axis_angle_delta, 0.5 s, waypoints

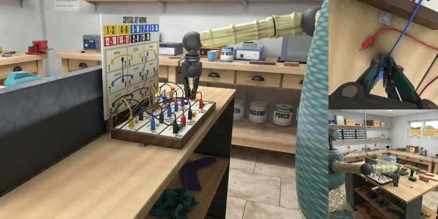R 765 -471 899, 0 0 -100, 95 30 0, 11. Base. Camera 52 684 1219, 57 -77 -27, -80 -60 2

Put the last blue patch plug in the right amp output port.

position: -0.9 0.5 3.4; rotation: 0.17 0.01 -0.99 16.3; gripper: 0.5
base: 0.0 0.0 0.0
